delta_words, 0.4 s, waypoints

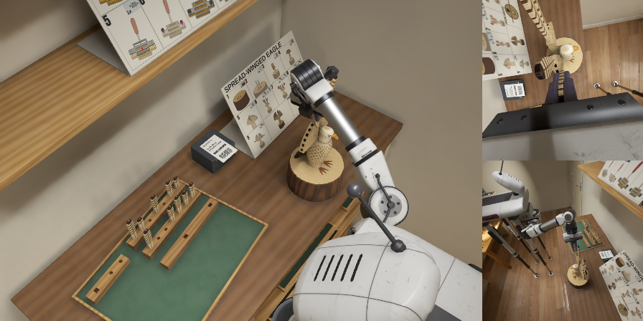R 202 976 956, 23 92 30, 82 -2 -57, 6. Base. Camera 2209, -1 78 63, 100 1 0

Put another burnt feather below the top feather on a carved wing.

R left 9 away 6 tipaway 0 close 6 B500500500
